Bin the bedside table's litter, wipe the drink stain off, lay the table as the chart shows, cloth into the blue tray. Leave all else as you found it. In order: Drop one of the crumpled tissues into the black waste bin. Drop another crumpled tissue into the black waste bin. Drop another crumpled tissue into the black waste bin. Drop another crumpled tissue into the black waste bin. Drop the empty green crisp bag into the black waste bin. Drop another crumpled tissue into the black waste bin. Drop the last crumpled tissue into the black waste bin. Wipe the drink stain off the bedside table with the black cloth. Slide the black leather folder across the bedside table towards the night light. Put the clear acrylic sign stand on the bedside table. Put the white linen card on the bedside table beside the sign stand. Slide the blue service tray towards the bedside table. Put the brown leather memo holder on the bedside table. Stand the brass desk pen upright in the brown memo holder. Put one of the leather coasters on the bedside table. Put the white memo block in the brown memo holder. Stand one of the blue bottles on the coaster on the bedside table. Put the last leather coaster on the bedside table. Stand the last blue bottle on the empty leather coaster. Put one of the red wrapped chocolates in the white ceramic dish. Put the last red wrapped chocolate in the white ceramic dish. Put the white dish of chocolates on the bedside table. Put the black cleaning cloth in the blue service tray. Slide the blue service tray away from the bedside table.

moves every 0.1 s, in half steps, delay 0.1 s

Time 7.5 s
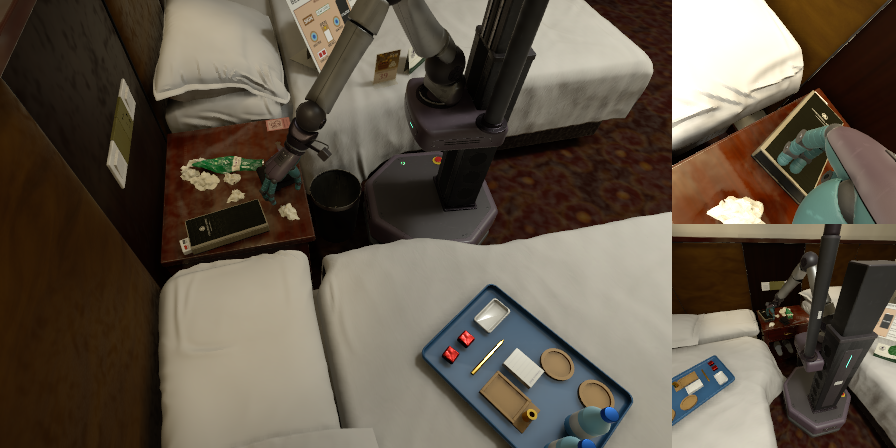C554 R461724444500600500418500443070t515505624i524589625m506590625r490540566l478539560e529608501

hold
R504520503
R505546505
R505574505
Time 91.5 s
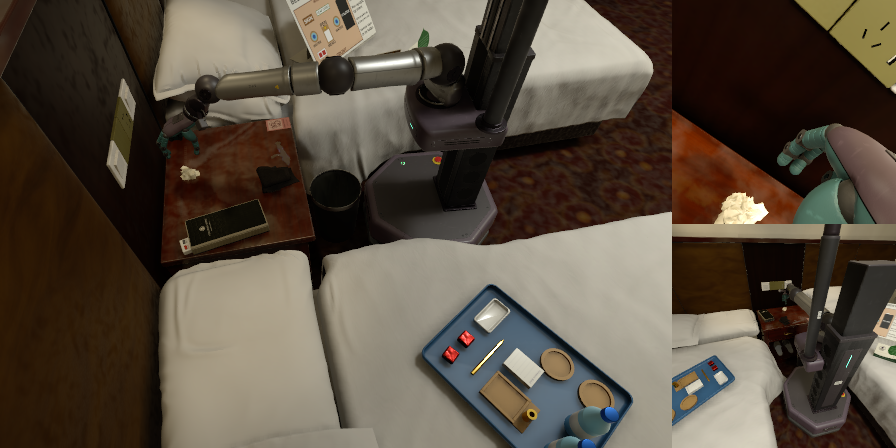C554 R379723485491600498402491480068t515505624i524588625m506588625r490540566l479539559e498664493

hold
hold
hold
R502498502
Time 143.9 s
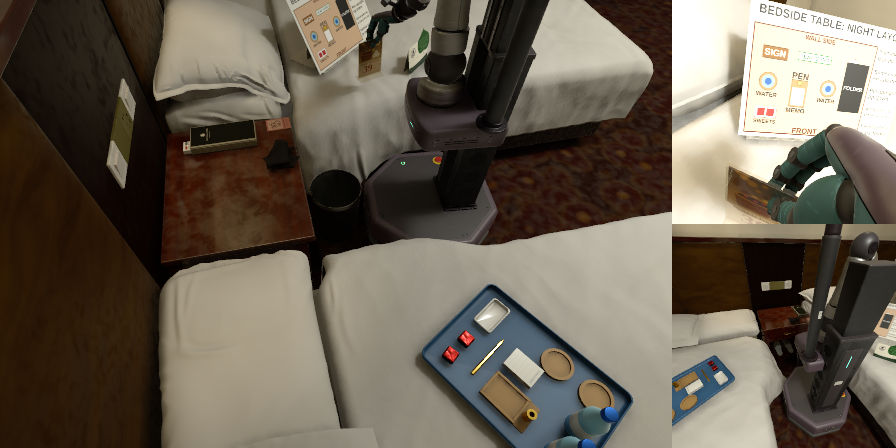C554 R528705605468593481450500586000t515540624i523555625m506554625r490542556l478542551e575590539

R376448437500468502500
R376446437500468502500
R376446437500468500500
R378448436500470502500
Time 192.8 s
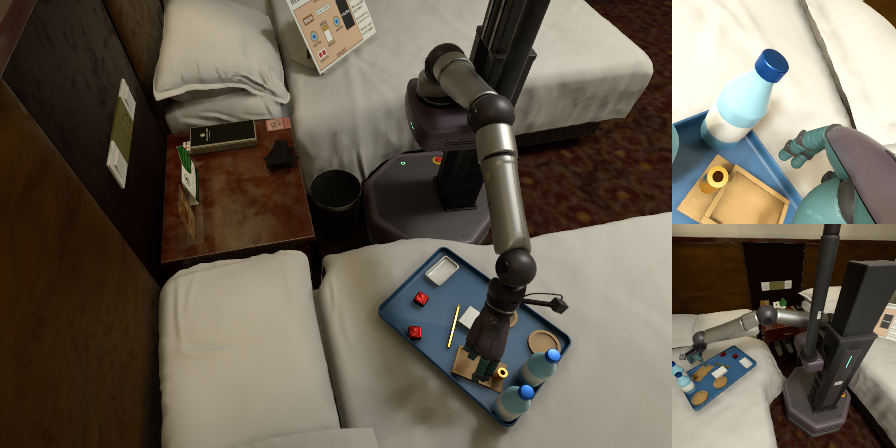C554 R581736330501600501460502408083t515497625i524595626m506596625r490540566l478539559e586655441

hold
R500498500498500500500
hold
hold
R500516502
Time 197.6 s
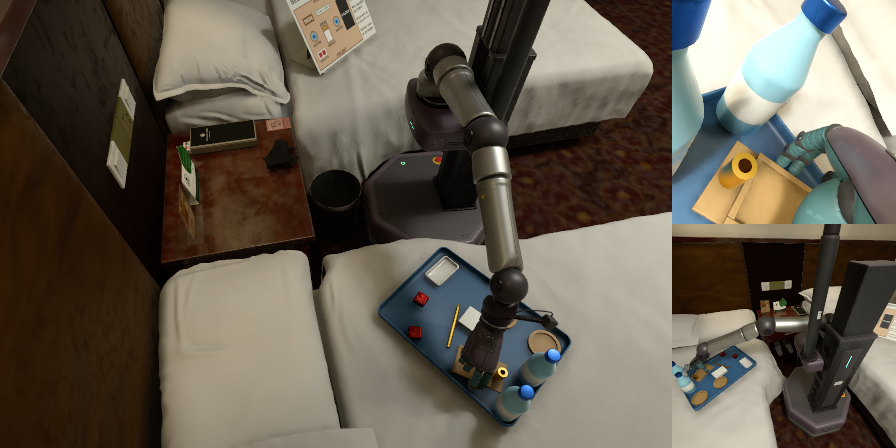C554 R582751329501600501459501409070t515501625i524585626m506586626r490540566l478539559e587669439

Rt501517500r500500497l501501497
Ri500491499m500491499r500500497
Rl500500498
Rr500500497l500500498
Rt500517500l500500498
Rr500501497l500501498
R500482502
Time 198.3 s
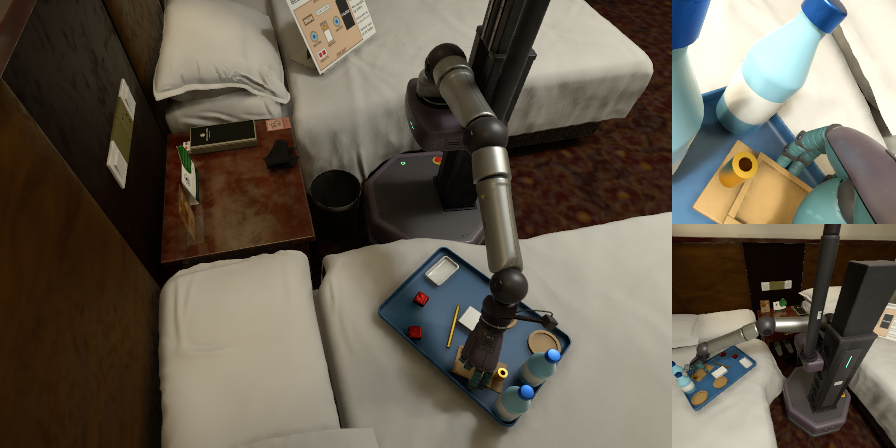C554 R582751329501600501459501409067t515502625i524584625m507584625r490540560l479540554e587669439

R497456504r500501498l500501498
R485430515498506500500
R460418539498518500500
R433420563500528500500r500501499l500501499
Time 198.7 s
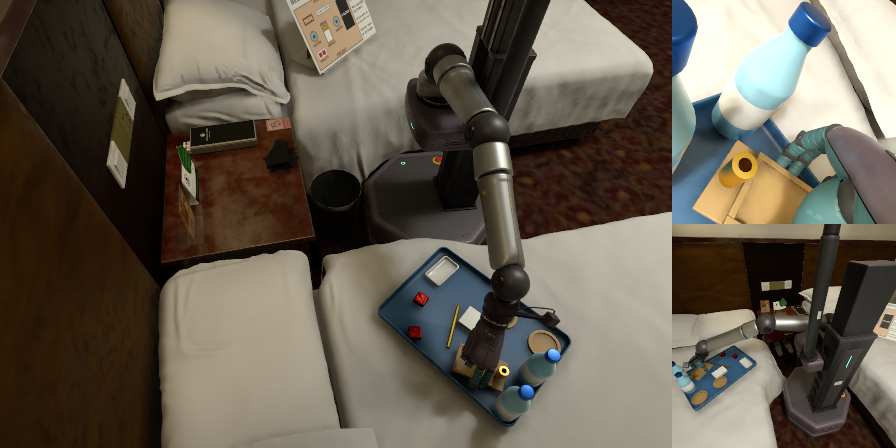C554 R581746329501600500459501409067t515502625i524584625m507584625r490541557l478541552e587664439

R414430579500536500500
R404440587502540500500
R401446591502542502500r499501499
R399446591502542502500
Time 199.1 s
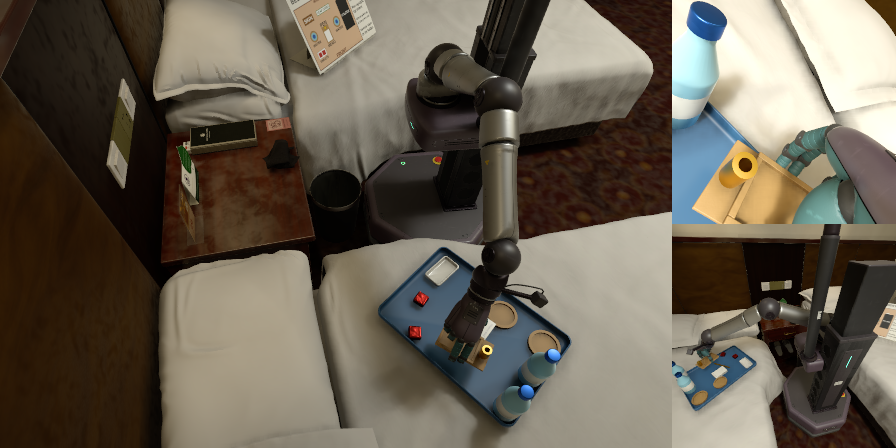C554 R569735340501600500443501418067t515502625i524584625m507584625r490542557l478542551e588644445

R399448591500542502500
R399450593500542500500
R399454593500544500500
R399456593502544500500
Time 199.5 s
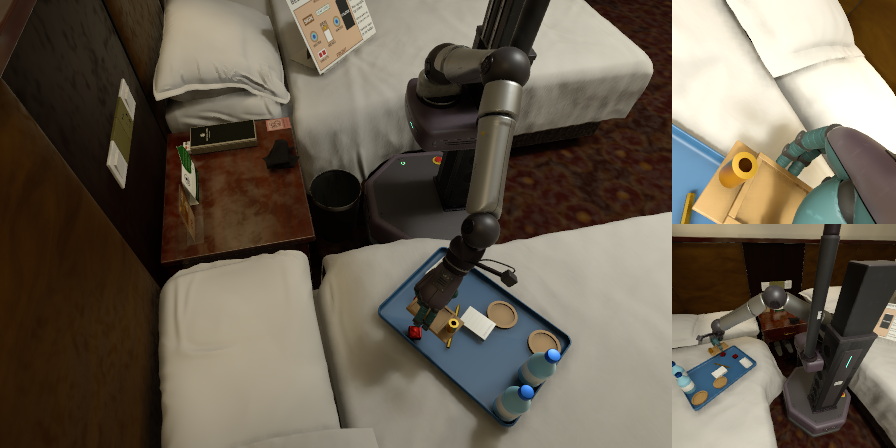C554 R552726355501600499425500434067t515502625i524584625m507584625r490543556l478542551e590631451

R397460592502546500500
R396464594502546500500
R396468594502548500500
R396472594500548500500
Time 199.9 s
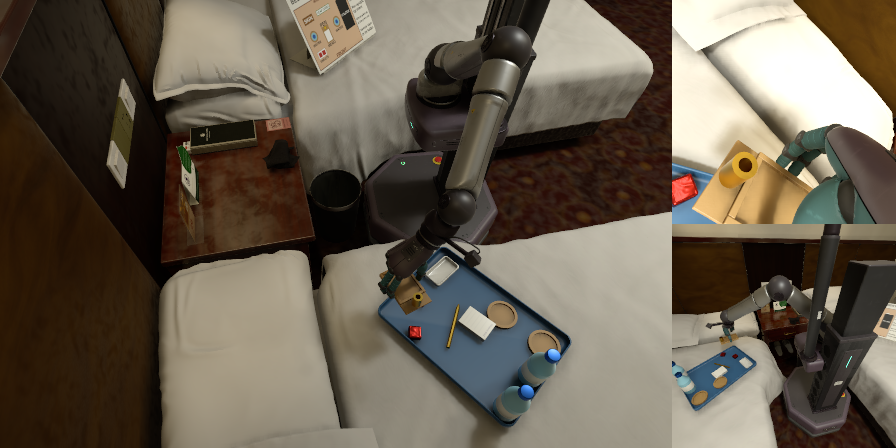C554 R535720370501600500410501456067t515502625i524584625m507584625r490543556l478542551e588624456

R396476594500548500500
R396480594500548502500
R396486594502548500500
R399490591502548500500
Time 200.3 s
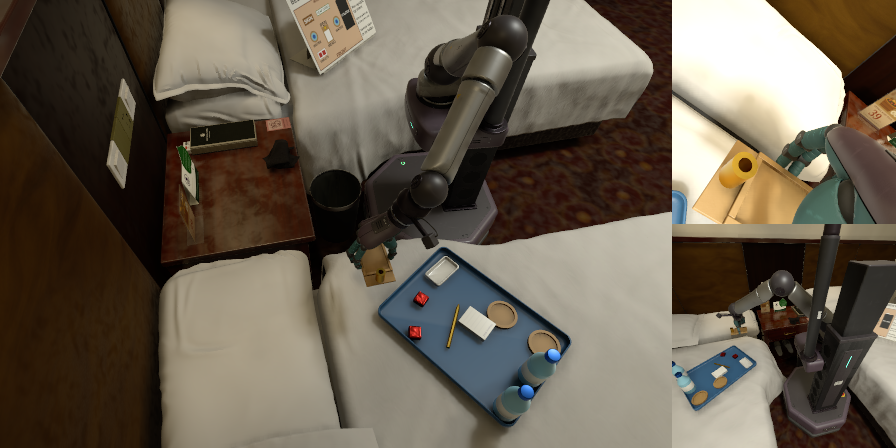C554 R518716385501600499402501482067t515502625i524584625m507584625r490543556l478542551e586620459

R399494593502550500500
R401498589500548502500
R401500591500548502500
R401504591500548500500
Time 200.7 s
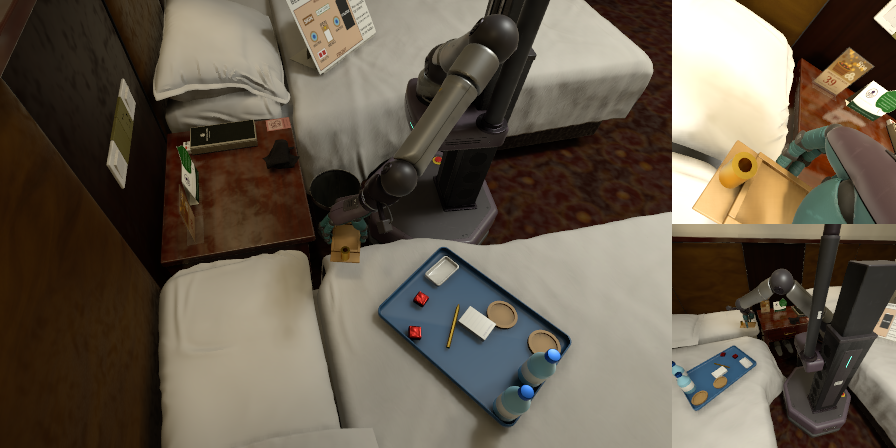C554 R501715400500600500400500510067t515502625i524584625m507584625r490543556l478542551e581620459

R401506591500548500500
R401508591500550500500
R401512591502550500500
R401514591502548500500
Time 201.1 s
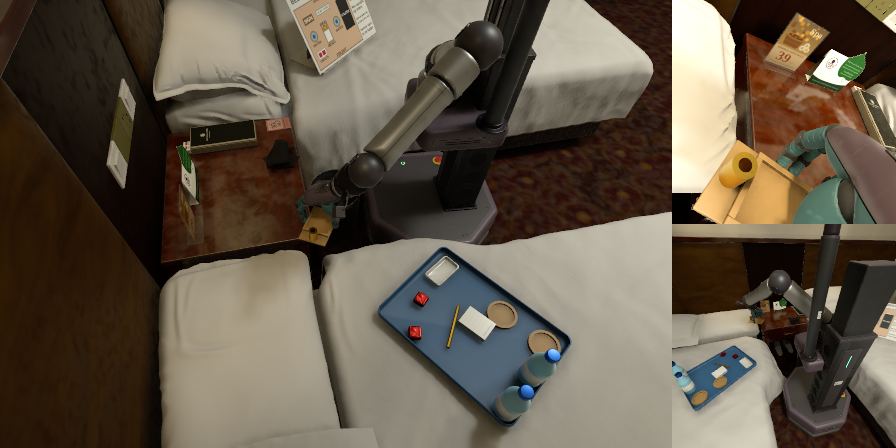C554 R484716415500600499407500537067t515502625i524584625m507584625r490543556l478542551e573623457

R399518591502548500500
R399520591500548502500
R401524591500548502500
R401528591500548502500
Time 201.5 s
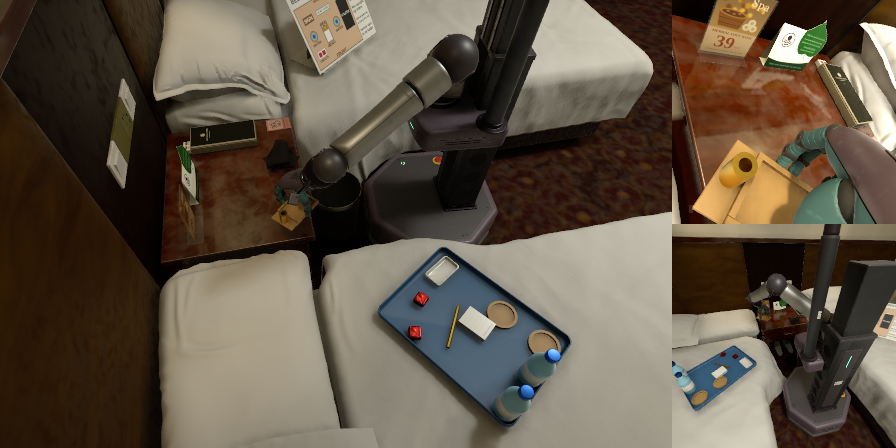C554 R467720430500600500421500561067t515502625i524584625m507584625r490543556l478542551e561629454

R401530591500548500500
R399532593500548500500
R401532593500548500500
R401532593500548502500
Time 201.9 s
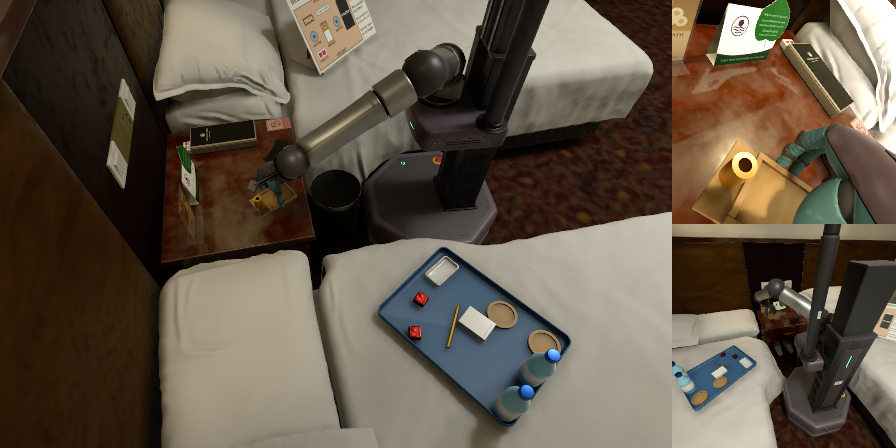C554 R451725445500600500441500581067t515502625i524584625m507584625r490543556l478542551e545638454

R401534593500548502500
R406540588500546502500
R416550580500542500500
R438558559498532500500
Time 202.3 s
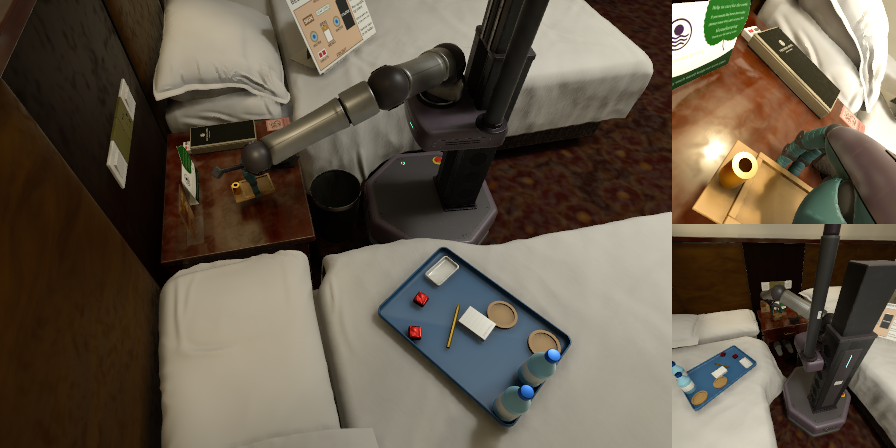C554 R434731460500600501465499594067t515502625i524584625m507584625r490543556l478542551e526650460

R463560536
R485550515
hold
R502512500500500502500
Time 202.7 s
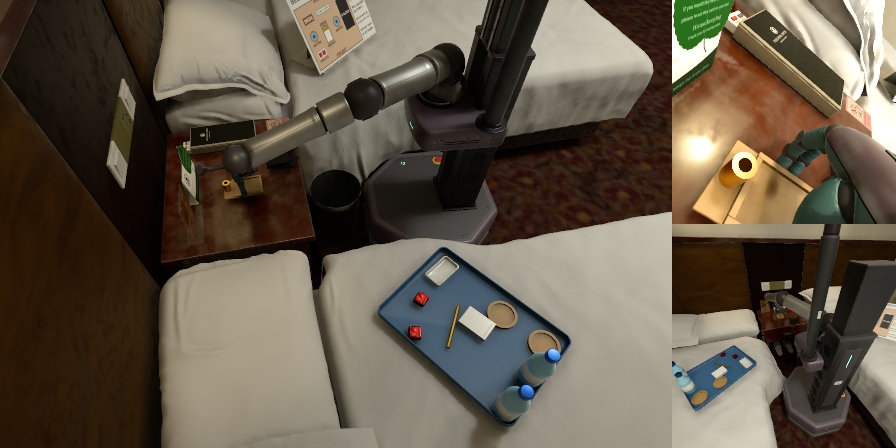C554 R426741467500600500479500598067t515502625i524584625m507584625r490543556l478542551e515663467

R502500500
hold
hold
Rt502516500m499492499
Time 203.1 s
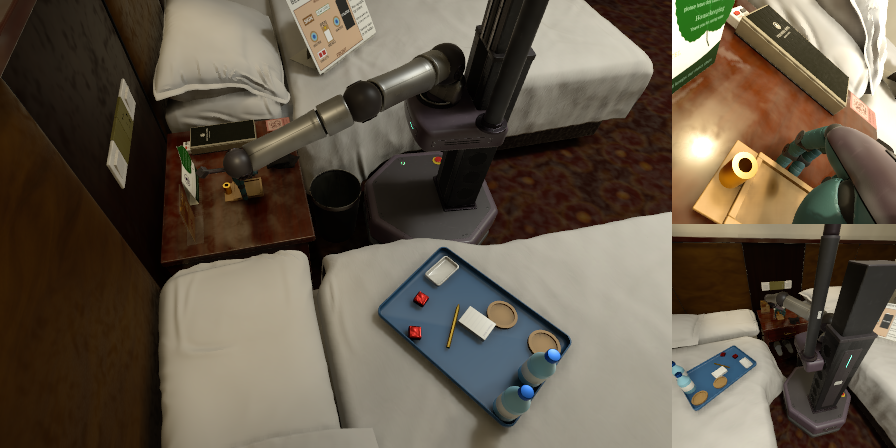C554 R425743467500600500479500598067t515502625i524584625m507584625r490543556l478542551e515664466

R502498500
R502500500
R502504500
R502506500
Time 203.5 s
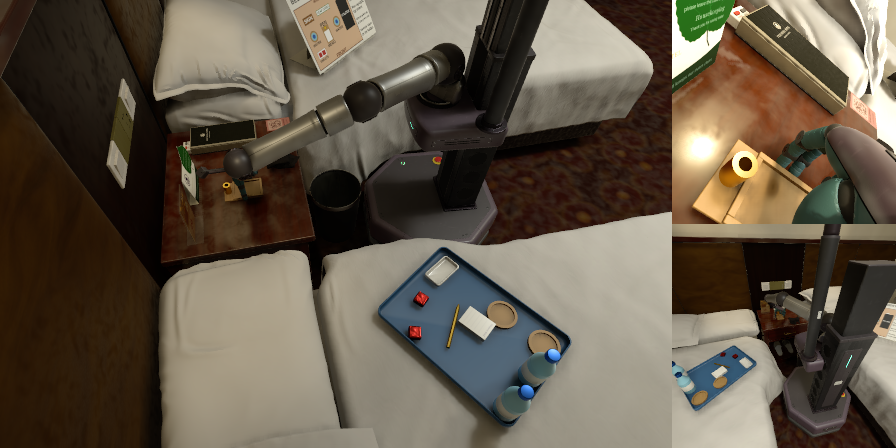C554 R426743467500600500479500598067t516502625i524584625m506584625r490543556l478542551e515664466

R502506500t500516500
R502506500
R502506502
R502506502500502498500t499512500i499494500m500494499
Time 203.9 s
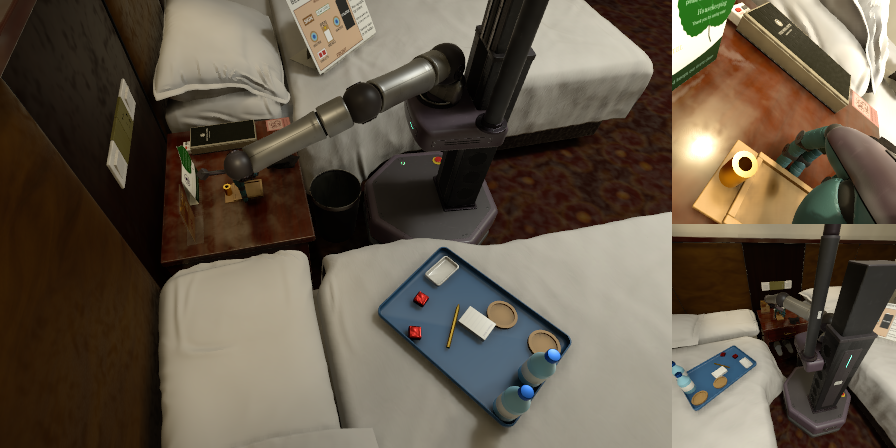C554 R426744467499600500479500598067t516502625i524584625m506584625r490543556l478542551e515665466

R502498502500500500500t500504500i500498500m500498500
Rt500499500i500501500m500501500
Rt501497500i500503500m500504500
R502498500t500496500i500505500m500505500
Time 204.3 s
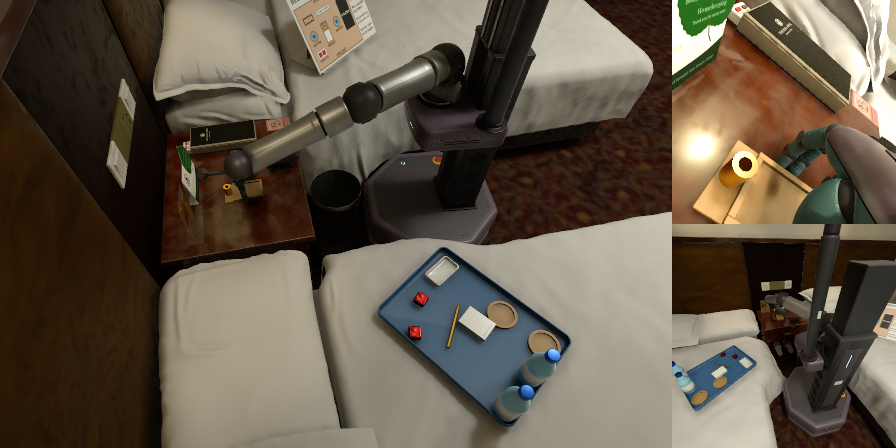C554 R426744467500600500479500598070t515500624i524585625m506585625r490543556l478542551e514665467

Rt500493500i500511500m500511500r500500503l501498503
Rt499497500r500499504l500499503
Rt500501500r500498507l500499504
R502488502i500501500r500499504
